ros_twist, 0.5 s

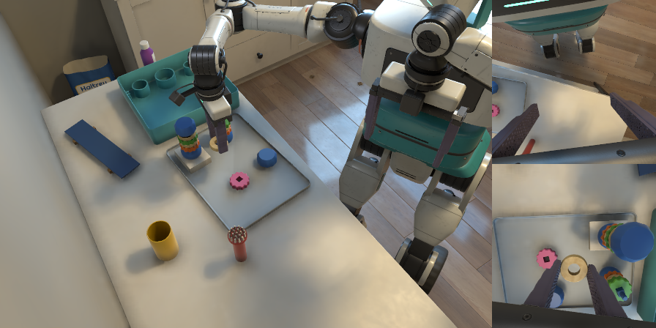R 370 -418 119, 1 -1 -100, -50 -87 0, 47. L 305 16 294, 0 0 -100, 0 100 0, 128. Base. Camera 915 126 946, -49 -41 -77, -57 82 -7

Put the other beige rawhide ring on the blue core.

right_twist: {linear: {x: -0.143, y: -0.115, z: 0.046}, angular: {x: 0.00, y: 0.00, z: 0.00}}
right_gripper: {position: 0.037}
left_twist: {linear: {x: 0.000, y: 0.000, z: 0.000}, angular: {x: 0.00, y: 0.00, z: 0.00}}
left_gripper: {position: 0.128}
cmd_vel: {linear: {x: 0.000, y: 0.000}, angular: {z: 0.000}}
